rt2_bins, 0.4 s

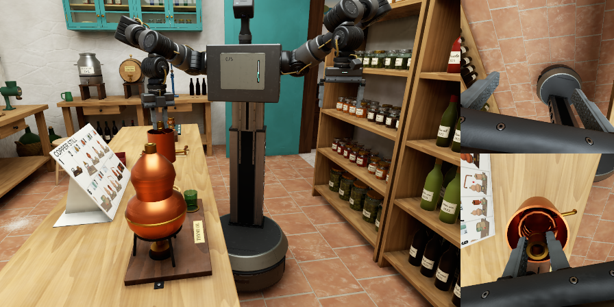R 554 -244 299, 0 -1 -100, -65 76 -1, 28. L 497 393 386, 0 0 -100, 0 -100 0, 110. Base. Camera 1513 214 542, -93 -18 -33, -19 98 -1

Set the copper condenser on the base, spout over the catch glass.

0 127 127 128 128 128 128 255 129 127 128 128 128 128 0 128 128 133
